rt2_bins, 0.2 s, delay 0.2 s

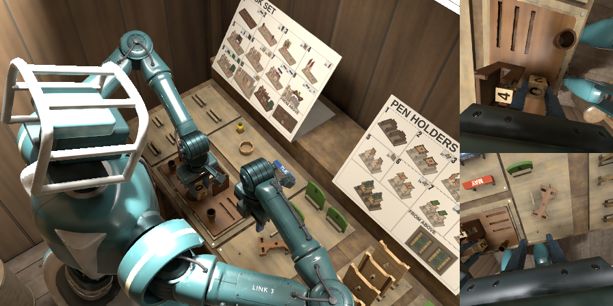R 319 -196 160, 0 0 -100, -11 -99 0, 39. L 315 27 57, 0 1 -100, -99 11 0, 33. Base. Camera -95 -573 1191, 40 45 -80, 74 -67 -1

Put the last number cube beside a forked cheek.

0 128 128 128 128 128 128 165 135 126 126 127 128 128 252 128 128 128
